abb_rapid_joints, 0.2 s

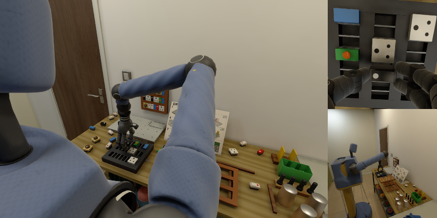R joints 108 -4 -110 99 -66 15 12, 618 242 89, -1 0 -100, -100 -2 1, 38, tips 0 -31 176, 15 30 178, -15 30 178. Torso joints 691. Base. Camera -19 -268 738, 82 34 -45, 39 -92 2
MoveAbsJ [108.4,-3.9,-109.6,99.3,-66.5,15.5,11.9], vmax, fine, tool0;
g_MoveTo 38.0;
Set_thumb [0.0,-30.7,175.9];
Set_index [15.2,29.9,177.9];
Set_middle [-15.2,29.6,178.1];
Set_torso [690.5];
Set_base [0.0,0.0,0.0];

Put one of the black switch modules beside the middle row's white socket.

MoveAbsJ [107.9,-3.8,-109.6,98.9,-66.2,15.5,12.0], vmax, fine, tool0;
g_MoveTo 23.1;
Set_thumb [0.0,-11.4,169.1];
Set_index [15.2,14.8,173.3];
Set_middle [-15.2,13.7,173.8];
